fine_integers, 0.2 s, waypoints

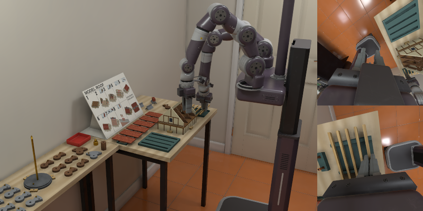R 389 -210 43, 0 -31 -95, -100 6 -2, 7. L 332 346 259, -3 -2 -100, 68 -73 -1, 28. Base. Camera -182 1937 948, 36 -86 -37, -92 -39 0
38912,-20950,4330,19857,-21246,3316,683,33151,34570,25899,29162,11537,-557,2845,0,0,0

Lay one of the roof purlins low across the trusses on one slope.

38399,-17668,7576,20260,-21006,3884,0,33114,34595,25905,29153,11534,-546,2845,14,2,3
